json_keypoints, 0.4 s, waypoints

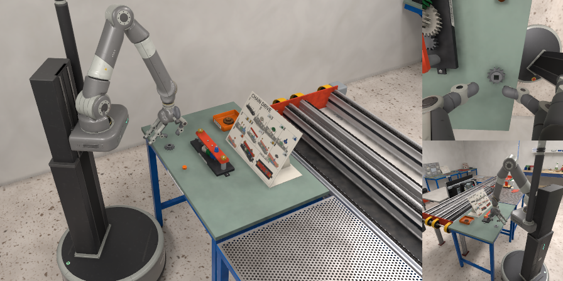R 347 213 78, 0 0 -100, -84 -54 0, 44, tips 0 -39 164, 30 125 157, 0 28 160, -30 125 157. Base. Camera 704 -1501 1352, -7 80 -60, 100 9 0
{"arm": {"points": [346.5, 212.9, 198.0, 373.9, 229.7, 78.0, 320.0, 195.6, 77.9], "thumb": [0.0, -39.0, 164.3], "index": [30.3, 124.6, 156.9], "middle": [0.0, 28.1, 160.3], "ring": [-30.3, 124.6, 157.1]}, "base": [0.0, 0.0, 0.000]}

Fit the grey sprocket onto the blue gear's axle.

{"arm": {"points": [335.6, 209.2, 165.6, 359.2, 223.8, 45.6, 312.5, 194.1, 45.5], "thumb": [0.0, -36.9, 162.6], "index": [30.3, 122.6, 157.9], "middle": [0.0, 23.0, 158.3], "ring": [-30.3, 123.6, 158.1]}, "base": [0.0, 0.1, 0.000]}
